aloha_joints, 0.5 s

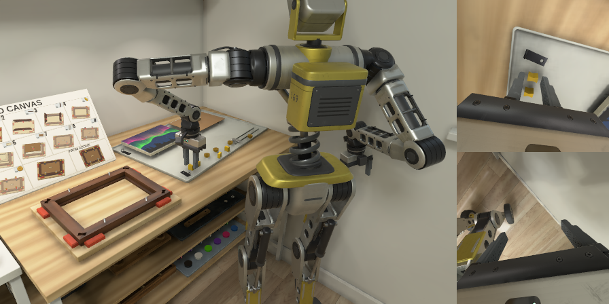R joints -52 12 5 135 0 -85 0, 113 -307 -16, -1 -20 -98, 11 -97 20, 110. L joints 62 85 -109 128 54 -56 8, 235 336 33, 1 0 -100, 72 69 0, 33. Torso joints 484. Base. Camera -822 446 637, 86 -21 -46, -22 -98 4
[1.082, 1.487, -1.911, 2.238, 0.942, -0.980, 0.147, 0.30, -0.908, 0.206, 0.092, 2.358, 0.000, -1.485, -0.004, 1.00, 0.484, 0.000, 0.000, 0.000]

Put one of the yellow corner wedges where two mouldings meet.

[1.079, 1.483, -1.912, 2.235, 0.938, -0.977, 0.150, 0.00, -0.908, 0.206, 0.092, 2.358, 0.000, -1.485, -0.004, 1.00, 0.484, 0.000, 0.000, 0.000]
